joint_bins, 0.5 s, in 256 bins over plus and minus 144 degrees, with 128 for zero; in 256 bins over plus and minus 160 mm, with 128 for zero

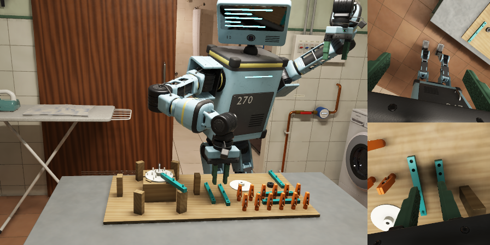R joints 86 66 -81 92 -97 84 43, 466 -439 951, 0 0 -100, -30 -95 0, 28. L joints 143 28 -86 82 124 -115 63, 404 154 1374, 0 0 -100, 0 -100 0, 110. Torso joints 495. Base. Camera 1293 -1052 1445, -84 47 -27, 47 88 4

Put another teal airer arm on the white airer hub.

126 125 128 127 127 126 133 64 128 128 128 128 128 128 128 255 128 128 128 128
